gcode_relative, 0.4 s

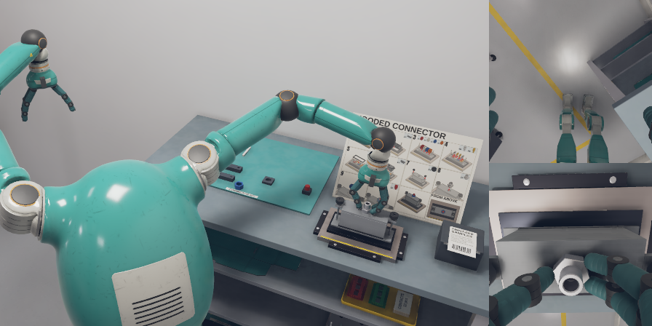R -140 -692 119, 0 1 -100, -75 -66 -1, 26, tips 0 -23 145, 12 20 146, -12 20 146. L 552 98 274, 0 0 -100, 0 -100 0, 126, tips 0 75 145, 12 -74 147, -12 -74 147. Base. Camera -999 208 1031, 73 -40 -55, -46 -89 4

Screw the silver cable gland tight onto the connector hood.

T1 G91 G1 X-0.3 Y-0.1 Z-0.7 A0.1 B0.1 C-0.3 S40.6
T1 M100 (thumb) 0.0 -6.9 0.4
T1 M100 (index) 0.0 7.0 0.1
T1 M100 (middle) 0.0 7.1 0.2
